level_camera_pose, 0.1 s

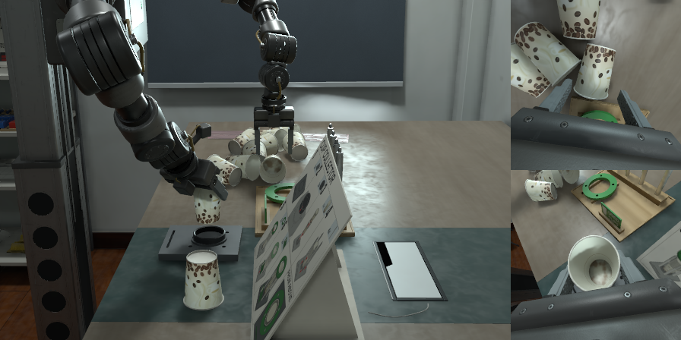R -108 495 1285, 33 70 63, 89 -1 -46, 64. L 47 534 1713, 0 100 0, 100 0 -2, 79. Base. Camera 625, 0 33 94, 100 1 0
R473624571533570563589499454064 L512633678500600500600500498079 B500500500

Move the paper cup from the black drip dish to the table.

R473623571533570563589499454063
